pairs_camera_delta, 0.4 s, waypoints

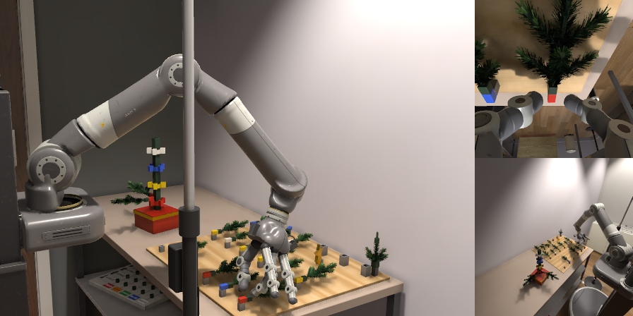R 33 325 1399, -36 92 -15, 58 10 -81, 26, tips 0 -26 176, 30 125 156, 0 23 178, -30 125 157. Base. Camera 1436, 1 -98 -21

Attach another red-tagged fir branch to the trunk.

position x=-1 y=+21 z=+4 rotation rx=-0.3 ry=+0.3 rz=+0.2 grip=-15 thumb thumb_x=+0 thumb_y=+9 thumb_z=+0 index index_x=+0 index_y=+1 index_z=+0 middle middle_x=+0 middle_y=-8 middle_z=+1 ring ring_x=+0 ring_y=+0 ring_z=+0 | base forward=+0 left=+0 turn_left=+0.0
